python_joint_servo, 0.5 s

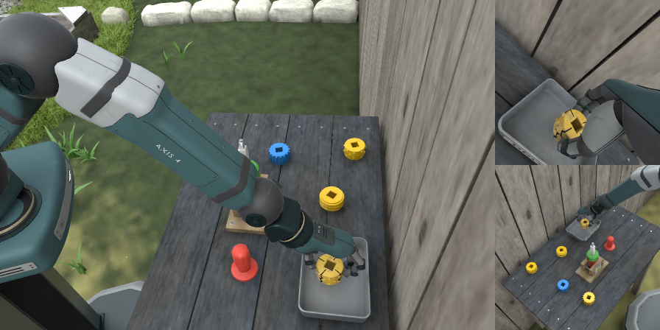R joints 21 42 101 0 0, 636 -206 844, 0 0 -100, 93 -36 0, 48, tips 15 15 124, 21 77 125, 4 78 125. Torso joints 606. Camera 481 -560 1533, 7 69 -72, 97 -22 -12
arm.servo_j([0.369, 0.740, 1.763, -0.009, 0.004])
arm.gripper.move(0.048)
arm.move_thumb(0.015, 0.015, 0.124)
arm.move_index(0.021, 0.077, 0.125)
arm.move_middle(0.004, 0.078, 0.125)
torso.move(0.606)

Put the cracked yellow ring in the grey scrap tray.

arm.servo_j([0.368, 0.818, 1.749, -0.072, -0.001])
arm.gripper.move(0.034)
arm.move_thumb(0.015, 0.016, 0.124)
arm.move_index(0.021, 0.076, 0.125)
arm.move_middle(0.004, 0.077, 0.125)
